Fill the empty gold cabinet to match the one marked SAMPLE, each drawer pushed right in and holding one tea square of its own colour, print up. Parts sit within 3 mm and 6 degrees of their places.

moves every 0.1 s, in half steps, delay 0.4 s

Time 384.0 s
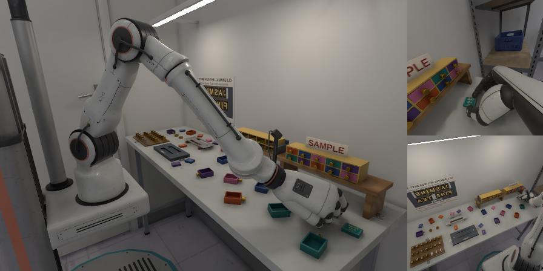C516 R580599390553571547567500425013t523542676i522590677m509563591r486560582l469559574e455483409

Rt499498500i500501500m500500499l499500500
Rt499498500i500502500l501500500
Rt499497500i500503500l501500500
Rt499495500i500504500
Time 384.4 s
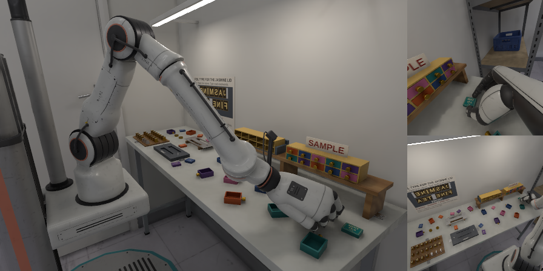C516 R577599388553571547567500426013t523542676i522590677m510563592r486560582l469559574e453482408

Ri500502500
Rt500496500
Rt500497500
hold
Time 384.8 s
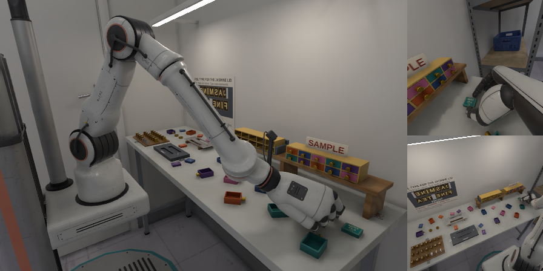C516 R577599388552571547567500426016t523540676i522593677m510563591r486560582l469559574e453482408

R498496502
R498494502
R500490500i500501500m500499503r500499502l501499502
R500484500t499500500i500502500m500499508r500497505l500499502
R498476500m499500509r501496505l501496505
